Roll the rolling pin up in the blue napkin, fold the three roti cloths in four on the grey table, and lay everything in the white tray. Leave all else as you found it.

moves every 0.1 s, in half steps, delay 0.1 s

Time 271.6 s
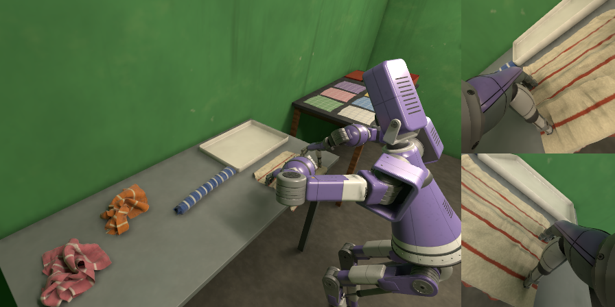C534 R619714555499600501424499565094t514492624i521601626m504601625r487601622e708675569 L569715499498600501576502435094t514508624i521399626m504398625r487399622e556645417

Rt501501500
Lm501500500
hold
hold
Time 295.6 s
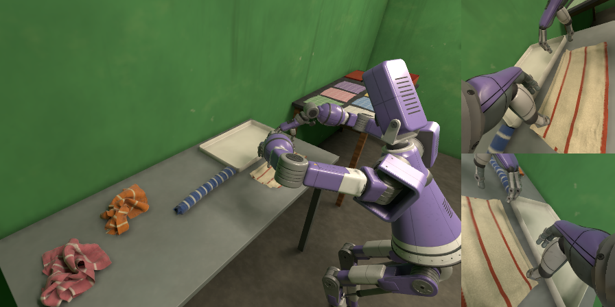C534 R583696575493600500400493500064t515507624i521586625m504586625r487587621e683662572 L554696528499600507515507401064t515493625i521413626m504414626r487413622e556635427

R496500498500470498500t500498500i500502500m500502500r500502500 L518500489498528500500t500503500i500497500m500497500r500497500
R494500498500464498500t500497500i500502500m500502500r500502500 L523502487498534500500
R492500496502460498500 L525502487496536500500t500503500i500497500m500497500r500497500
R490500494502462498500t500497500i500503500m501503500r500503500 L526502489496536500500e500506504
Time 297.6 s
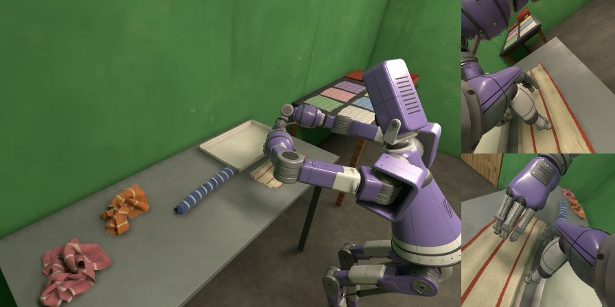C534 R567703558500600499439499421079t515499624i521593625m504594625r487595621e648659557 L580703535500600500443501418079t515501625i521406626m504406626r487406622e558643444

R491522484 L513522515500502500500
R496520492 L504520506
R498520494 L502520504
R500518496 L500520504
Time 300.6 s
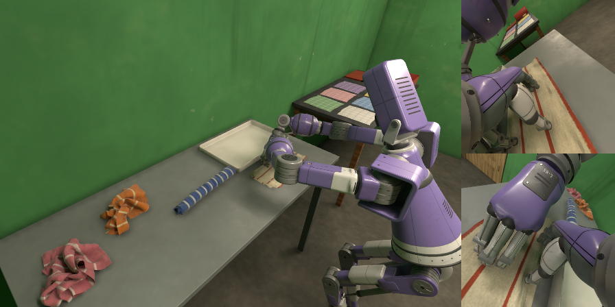C534 R565714552499600499441499419079t515499624i521593625m504594625r487594621e646665554 L583714540500600501442501418080t515501624i521407626m504406625r487406622e560650450

Rt500507500i500495500m500495500r500494500 L500508500t500494500i500504499m500505500r500504500
Rt500507501i500494500m500495501r500494500 Lt500494500i500506500m500505500r500504500
Rt500507501m500495501r500495500 Lt500494500i500507500m500505500r500505500
Rt500507500i500495500m500495500r500495500 Lt501493501i500507501m500505501r500505500
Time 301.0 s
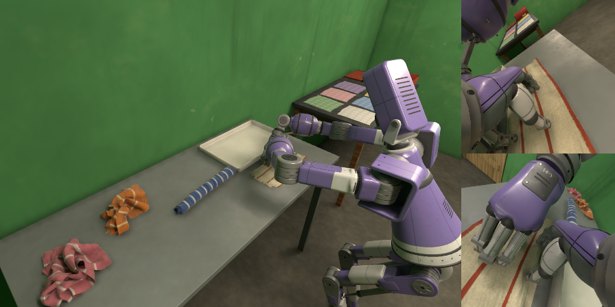C534 R565714552500600499441499419069t515503624i521586625m504588625r487586621e646665554 L583714540500600501442501418072t514498624i521412625m504411625r487412622e560650450

Rt500505500i500495500m500495500r500495500 Lt501493500i500506500m500505500r500505500
R502508502t500505500i500495500m500495500r500495500 Li500506500m500505500r500505500
Rt500506500i500495500m500495500r500495500 Lm500505500r500505500
Ri500495500m500495500r500495500 Lt500494500i500505500m500505500r500505500
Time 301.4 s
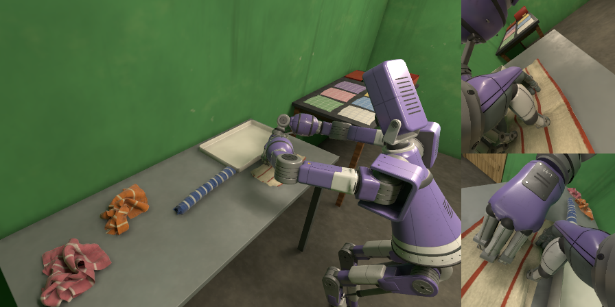C534 R565714553500600500441499419060t514506624i521581625m504583625r487580621e646665554 L583714540500600501442501418061t515494624i521418625m504417625r487418622e560650450

R500506500t501506500i500495500m500495500r500495500 Lt500493500i500505500m500505500r500505500
R500508500t501506500i500495500m500496500r500495500 Lm500505500r500505500
Rt501506500i500495500m500496500r500495500 Lt500494500i500505500m500504500r500505500
Rt501506500i500495500m500496500r500495500 Lt501494500m500504500r500506500
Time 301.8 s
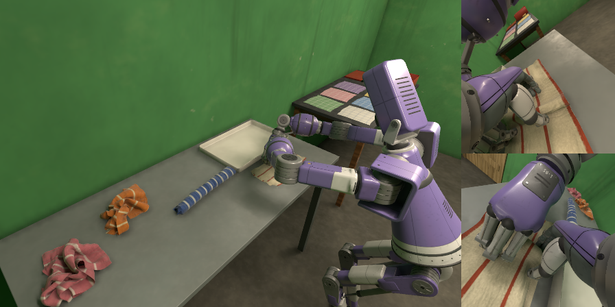C534 R565714552500600499441499419052t514510624i521576625m504578625r487575621e646665554 L583714540500600501442501418053t514490624i521422625m504422625r487423622e560650450

Rt500506500i500495500m500496500r500495500 Li500504500m500504500r500506500
Rt500506500i500495500m500496500r500495500 Lt501494500i500504500m500504500r500506500
Rt500506500i500495500m500496500r500495500 Li500504500m500504500r500506500
Rt501506501i500495500m500496501r500495500 Lt500495500i500504500m500504500r500506500
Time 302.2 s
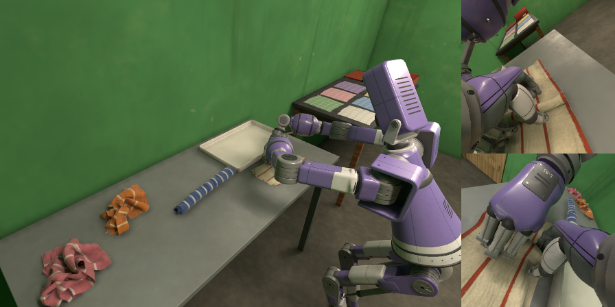C534 R565714552500600499441499419042t514514624i521570625m504572625r487567621e646665554 L583714540500600501442501418044t515486624i521426625m504427625r487431622e560650450

Ri500495500m500496501r500495500 Lt500495500i500504500m500504500r500506500
R500508502t501506500i500495500m500496500r500495500 Lt500495500i500504500m500504500r500506500
Rt500508500i500494500m500495500r500495500 L498508498t500495500i500504500m500504500r500506500
R500508500t500508500i500494500m500495500r500495500 Lt500495500i500505500m500504500r500506500
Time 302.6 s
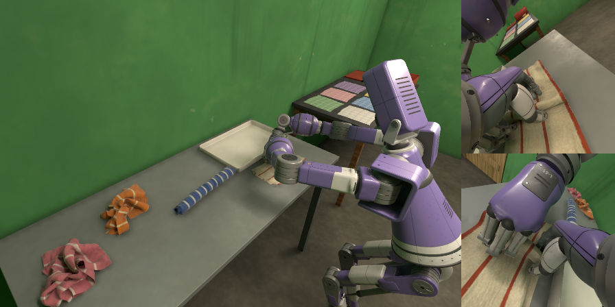C534 R565714553500600500441500419034t515517625i521565626m504567625r487561621e646665554 L583714540501600501442501418036t515482624i521429625m504432625r487439622e560650450

Rt500508500i500494500m500495500r500495500 Lt501495500m500504500r500506500
Rt501508500i500494500m500495500r500495500 Lt501495500i500505500m500504500r500506500
Rt501509500i500494500m500495500r500495500 Lt500495500i500505500m500504500r500506500
Rt501509499i500493499m500495500r500495500 Lt500495500i500505500m500504500r500506499
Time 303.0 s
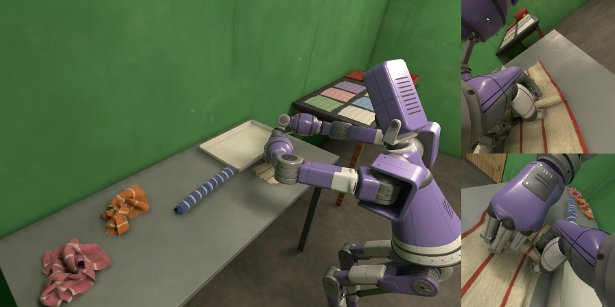C534 R565714553500600500441500419021t514523625i521558626m504561625r487555622e646665554 L583714540501600501442501418027t515477624i521434625m504437625r487446622e560650450

R500508500t500509499i500493499m500495500r500495500 Lt500495500i500505500m500504500r500505499
Rt500509499i500494499m500495500r500495500 Lt500495500i500505500m500504500
Ri499495499m500494500 Lt500494500i500505500m500504500
Rt500508500i499496499m500494500 Lt500494500i500506500m500504500
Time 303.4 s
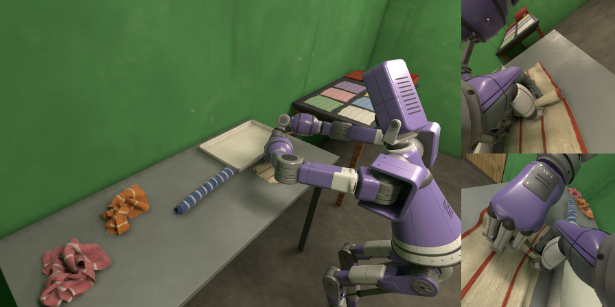C534 R565714552500600500441500419008t515530625i522551626m504556626r487549622e646665554 L583714540501600501442501418017t515473624i521439626m504442625r487452621e560650450

R500508502t500502499m500494499 Lt500494500i500506500m500504500
Rt501512497i499494498m500496498 Lt501493500i499507499m500504500
Rt502526491i499487494m501492496 Lt501493500i499508499m500505500
Rt504536485i498481491m501490495 Lt501493500i500507499m500505500
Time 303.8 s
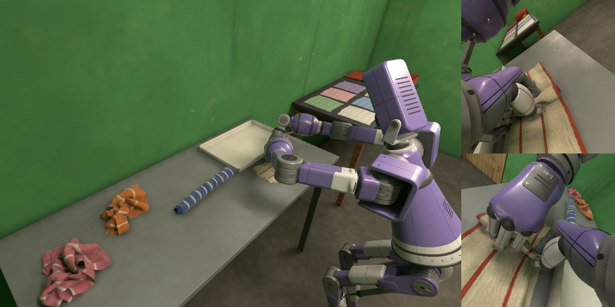C534 R565714552499600499441499419005t515531625i521549625m504552626r487547622e646665554 L583714540501600501442502418008t514468625i522443626m504446625r487453621e560650450

Rt504536484m501490495 Lt501498499i500506499m500505500
Rt504536484 Lt501489497i500505498m500502499
Ri497481490 Lt503476492i499512495m500506497
Ri497480490m501490495 Lt504465485i498517492m501508495
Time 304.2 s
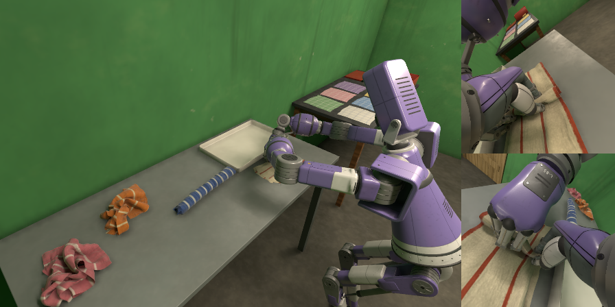C534 R565714552500600499441499419000t514534625i521548625m504550625r487547622e646665554 L583714540500600501442501418000t514466625i521450625m504451626r487452622e560650450

Rt505536483 Lt505464483i497519491m501510494
hold
hold
Rm503490495
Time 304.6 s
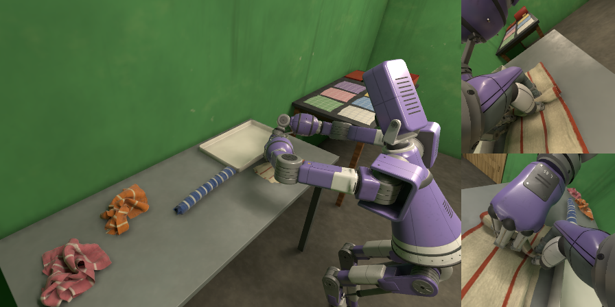C534 R565714552500600499441499419000t515535625i522549625m502550625r487547622e646665554 L583714540500600501442501418000t515464625i522450626m505450626r487452622e560650450

hold
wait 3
R500506502 L502504498
R500504502 L502502498
R500496504502500500500 L502494500498502500500
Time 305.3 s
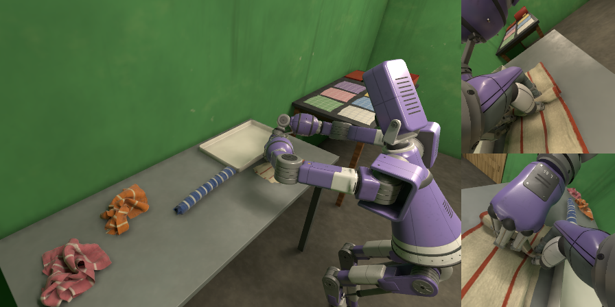C534 R565714552500600499441499419000t515535625i522549625m504550626r487547622e646665554 L583714540500600501442501419000t515464625i522450626m505450626r487452622e560650450

R502488504 L502486502
R504480506 L504478504
R506474506 L506474504500502500500
R506470508502502498500 L506470504
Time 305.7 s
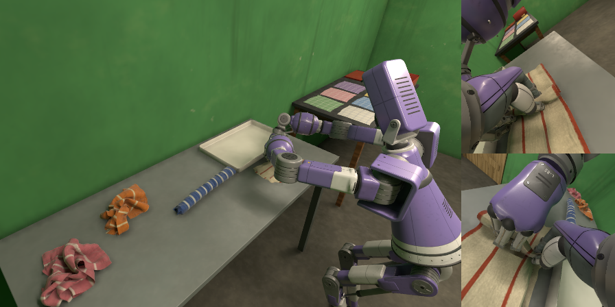C534 R566712553500600500441500419000t515536625i522549625m504550626r487547622e647664555 L583712540500600500441500419000t515463625i522450626m505450626r487452622e560649450

R508468510 L506468506
R509464514500502500500 L510464510498502500500
R513462517 L515462515
R519460523500502500500 L519460519500502500500e509472522
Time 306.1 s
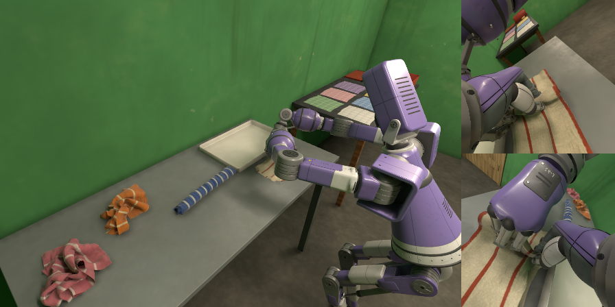C534 R567705555500600501440501420000t515536625i522549625m504550626r487547622e649662557 L584705542500600500440500420000t515463625i522450626m505450626r487451622e560646452

R525456527 L523456523
R527452531500502500500 L525454527500502500500
R529454533500502500500 L531454531
R531454535500504500500 L531454533500502500500
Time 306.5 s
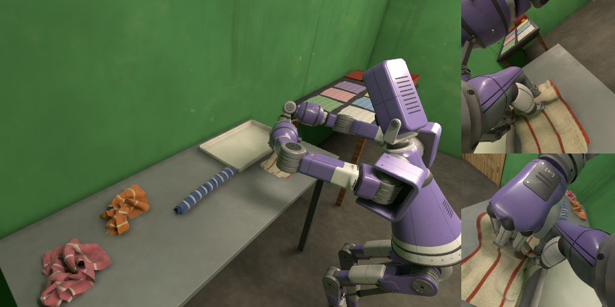C534 R572697560500600501439501420000t515536625i522549625m504550626r487547622e652658560 L589696546500600500439500421000t515463625i522450626m505450626r487451622e562641456

R533454535 L531456531500502500500
R531456535500502500500 L529456531500502500500
R529458533500502500500 L529460529500502500500
R529460533 L529462531
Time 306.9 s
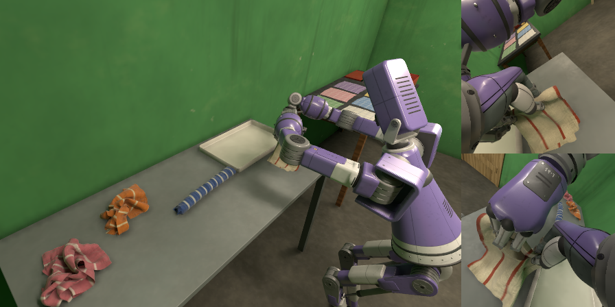C534 R578688566500600501438501422000t515536625i522549625m504550626r487547622e657654564 L595687553500600499437500422000t515463625i522450626m505450626r487451622e566637463

R531462533500502500500 L529462531500502500500e525478531
R531462535500502500500e520472513 L531464531500502500500e527476533
R531464535500504500500 L529466531500502500500e529480531
R529464535 L529468529502502500500
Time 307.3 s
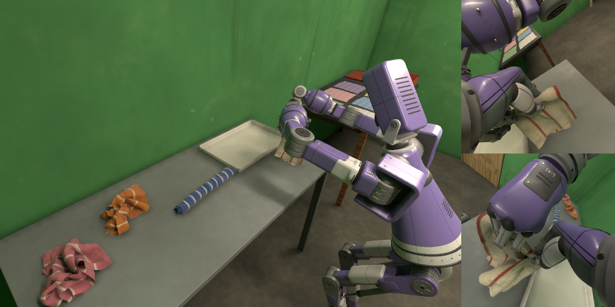C534 R584680573500600500437501423000t515536625i522549625m504550626r487547622e661650566 L600680559500600499436500423000t515463625i522450626m505450626r487451622e571633470

R527474531500502500500 L527474527500502500500
R519480523 L519480521500502500500
R513486517 L513486515
hold
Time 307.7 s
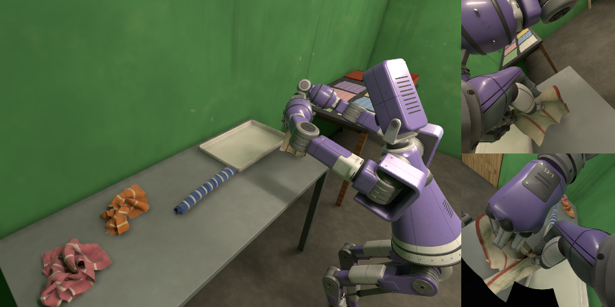C534 R589674579500600501435501424000t515536625i522549625m504550626r487547622e664646568 L605674565500600499435500424000t515463625i522450626m505450626r487451622e577631476

L502498500
hold
hold
hold
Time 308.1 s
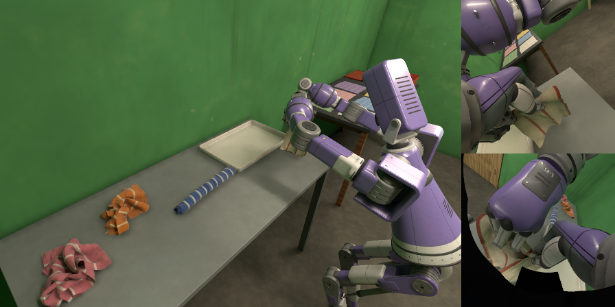C534 R590673580500600501435501424000t515536625i522549625m504550626r487547622e664646568 L606673566500600500435500424000t515463625i522450626m505449626r487451622e578630477

hold
hold
hold
hold
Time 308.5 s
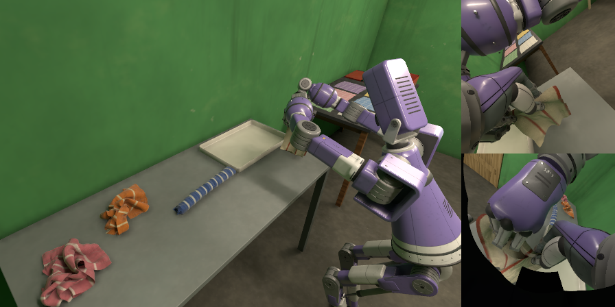C534 R590673580500600501435501424000t515536625i522549625m504550626r487547622e664646568 L606673566500600500435500424000t515463625i522450626m505449626r487451622e578630477

hold
hold
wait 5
R500502502502502498500 L502504502504500496500
R502506504506502494500 L504508504508500494500
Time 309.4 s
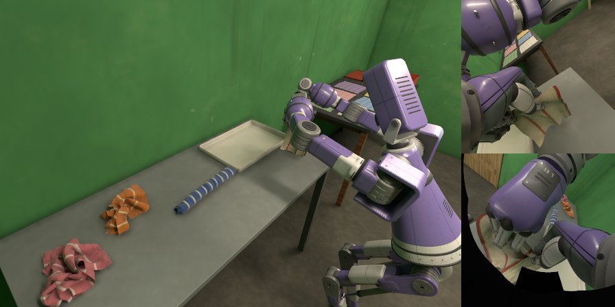C534 R590673580501600501435501424000t515536625i522549625m504550626r487547622e664646568 L606673566500600500435500424000t515463625i522450626m505449626r487451622e578630477

R502512504512502490500 L504514508512500488500
R502516502517500487500 L506518508517500485500
R500520500517500485500 L502522506517500485500
R498522496515500487500 L498524502517500487500
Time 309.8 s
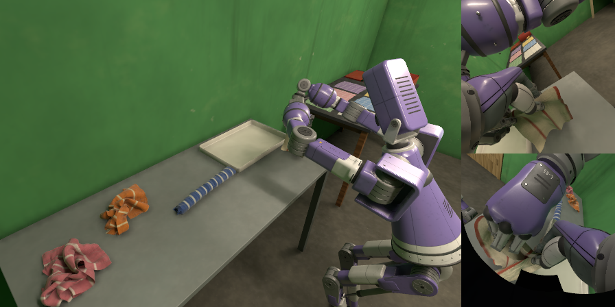C534 R590675581507599508435510425000t515536625i522549625m504550626r487547622e663645568 L607675567507599508435510425000t515463625i522450626m505449626r487452622e575635475

R494524490512500490500 L492524496512498490500
R491524486510500492500 L488526490510498492500e477524473
R487524481506500492500 L485524483508500494500
R483524479504500494500 L483524479506500494500
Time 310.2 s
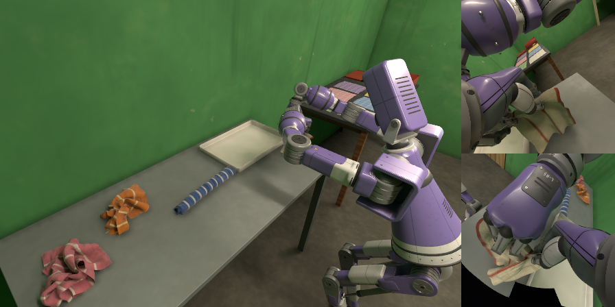C534 R589681579515597518436523427000t515536625i522549625m504550626r487547622e662646567 L606681567515597518437523426000t515463625i522450626m505450626r487453621e570642470

R481520479 L481518481
R483518481502500500500 L483518481
R483516479 L483518479
R481514477 L481516477
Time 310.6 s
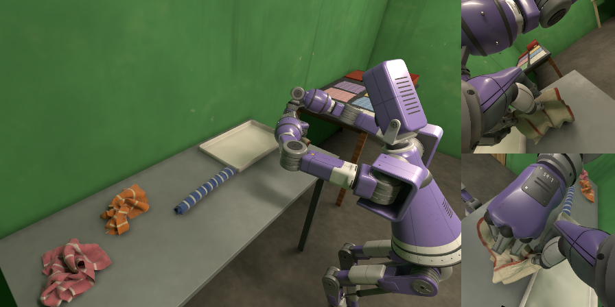C534 R586685575517597519437526427000t515536625i522549625m504550626r487547622e659648566 L603685563517597520437526427000t515463625i522450626m505450626r487453621e567646465

R479514475 L479514477
R477514475 L479512475
R479512475 L479510475
R481508479 L481508479e489500476
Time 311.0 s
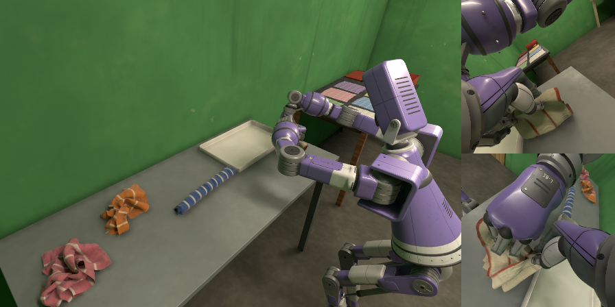C534 R581687570517597519437526427000t515536625i522549625m504550626r487547622e656650564 L599688558517597520437526427000t515463625i522450626m505450626r487453621e564648460

R485506483 L485506483
R490504490 L490504490
R496502496 L494502494
hold
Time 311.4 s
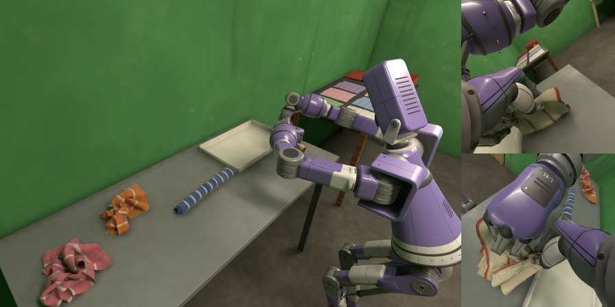C534 R579689567517597520437526427000t515536625i522549625m504550626r487547622e653650562 L596689555517597520437526427000t515463625i522450626m505450626r487453621e562648456

L500500500
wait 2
R496496496 L498496496
R494492492 L494492492
R487484485 L489484486498502500500
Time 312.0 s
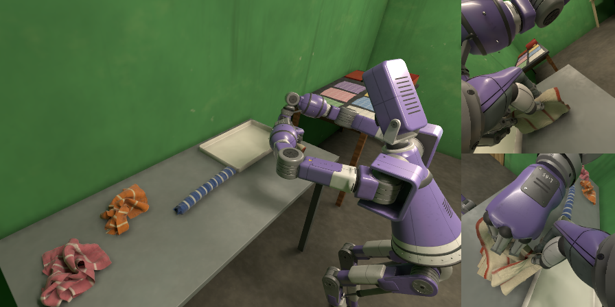C534 R578688566517597519437526427000t515536625i522549625m504550626r487547622e653650562 L596688554517597520437526427000t515463625i522450626m505450626r487453621e562649456

R483480481498500502500 L483480481498502502500
R477476475496500504500 L479474475496500504500
R477474473494500506500 L477474471494500506500
R475474471492498506500e484486487 L477474471492500506500
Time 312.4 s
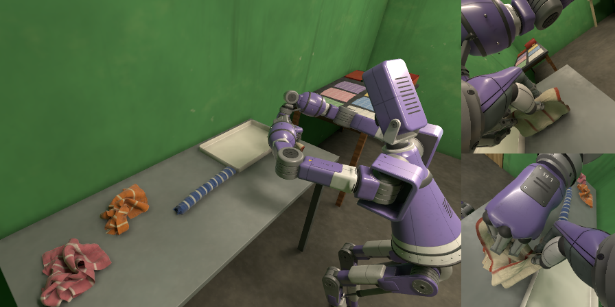C534 R575684562515597518436523427000t515536625i522549625m504550626r487547622e650648560 L592684550515597517436523426000t515463625i522450626m505450626r487453621e561646453

R475476473492500508500e484484491 L477476473492500508500
R473478473492500508500 L475476471490500508500
R473478471490500510500 L473478471490500510500
R475478471488500510500 L473480471488500510500e498468488
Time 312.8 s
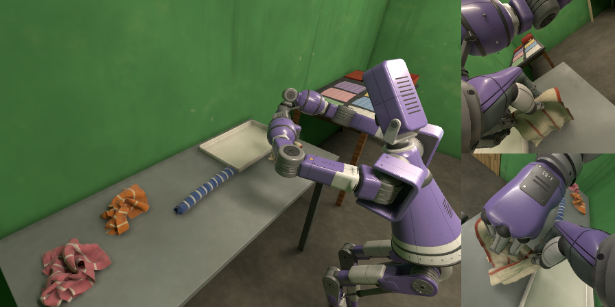C534 R569679556510599512436516425000t515536625i522549625m504550626r487547622e647646558 L587679544510599511435515425000t515463625i522450626m505450626r487453621e560641449

R475480471486500511500 L475480471486500511500e500466490
R473482471485500513500 L473480471483500513500e502464494
R473484471483500515500 L475484471483500515500e504466498
R477488473481500515500 L475486473481502515500
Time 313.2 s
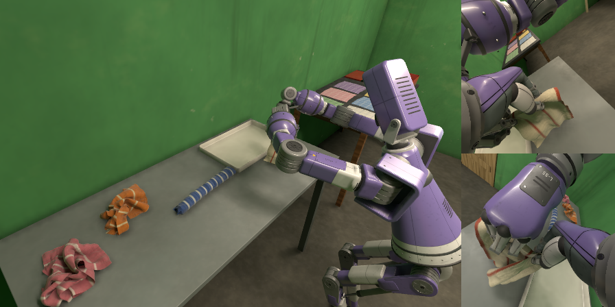C534 R564675549502600502435502424000t515536625i522549625m504550626r487547622e645646556 L581675537502600501435502424000t515463625i522450626m505450626r487453621e560635447

R479488475483500515500 L479488475483502515500
R485492481487500514500 L485490481485500513500
R488494488492500510500 L490496488
L494498494496500504500
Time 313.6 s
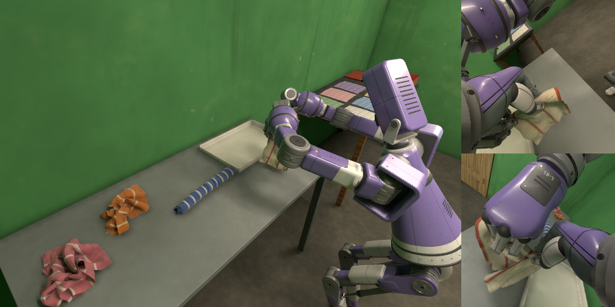C534 R560673544492599491435488425000t515536625i522549625m504550626r487547622e645649556 L577673532492599491435488425000t515463625i522450626m505450626r487453621e561629447

hold
hold
hold
hold
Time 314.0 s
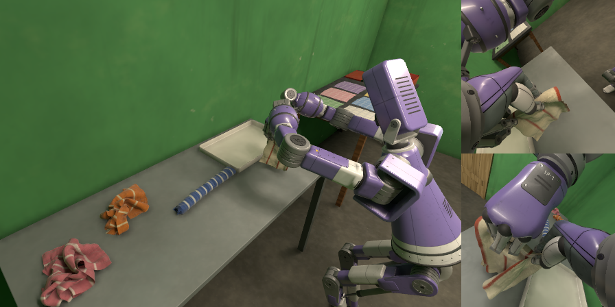C534 R559673544491599490436486425000t515536625i522549625m504550626r487547622e645649556 L576673532491599490435486425000t515463625i522450626m505450626r487453621e561629448

hold
hold
hold
hold
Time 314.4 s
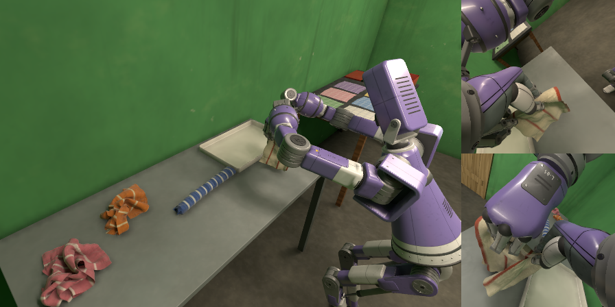C534 R559673544491599490436487425000t515536625i522549625m504550626r487547622e645649556 L576673532491599490435486425000t515463625i522450626m505450626r487453621e561629448

hold
hold
R500504500498500500500 L500502500498500502500
R500510500496500502500 L502508500
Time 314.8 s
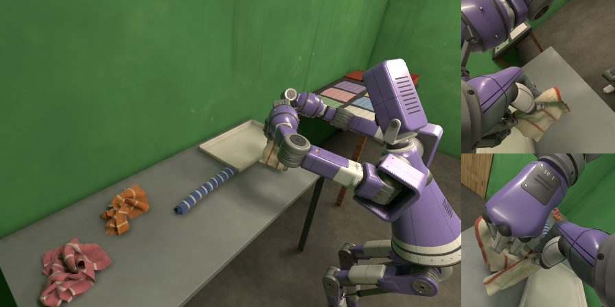C534 R559673544491599490436487425000t515536625i522549625m504550626r487547622e645649556 L576673532491599490435486425000t515463625i522450626m505450626r487453621e561629448

R500516500494500504500 L502514502496500506500
R502522500492500506500 L502520500494498508500
R502526500492500508500 L502524500492498508500
R502526502492500508500 L502526500492500506500
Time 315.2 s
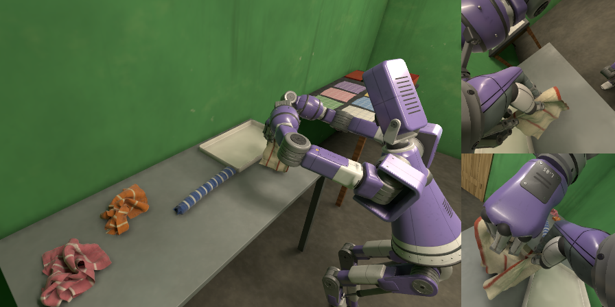C534 R559676544488598485436481425000t515536625i522549625m504550626r487547622e646653556 L577676531487598486436481425000t515463625i522450626m505450626r487453621e561629449

R504526504494500506500 L504526504494500506500
R506526508496500504500 L508524508496500504500
R511524514496500504500 L513522515496500504500
R519522521 L517522521e511500524
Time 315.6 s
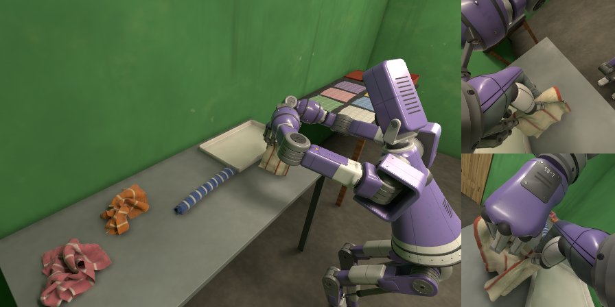C534 R560681545484597482437476426000t515536625i522549625m504550626r487547622e649658558 L578681533484597482437476426000t515463625i522450626m505450626r487453621e562630452

R523520525 L521520525498500502500e513498527
R523518525 L523518525
R521516525498500500500 L523516525
R521514525 L521514525
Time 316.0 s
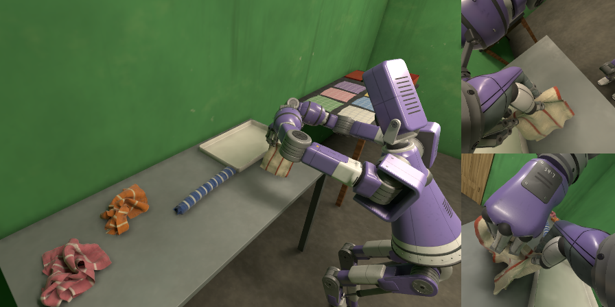C534 R564685549484597480437475427000t515536625i522549625m504550626r487547622e653661560 L582685537483597480437474427000t515463625i522450626m505450626r487453621e564630458

R523514527 L523512527
R525512527 L525512527
R525512529 L525512527
R525512529e524498513 L525510529
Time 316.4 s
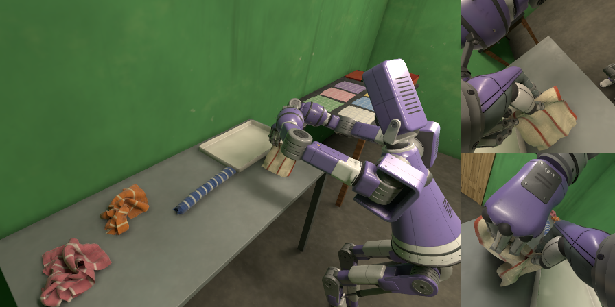C534 R569688555484597480437474427000t515536625i522549625m504550626r487547622e657663562 L586688543483597480437474427000t515463625i522450626m505450626r487453621e567632463

R525514529e524500511 L525512529
R525512529 L525514527
R525516527 L525516527
R523518527 L525518527
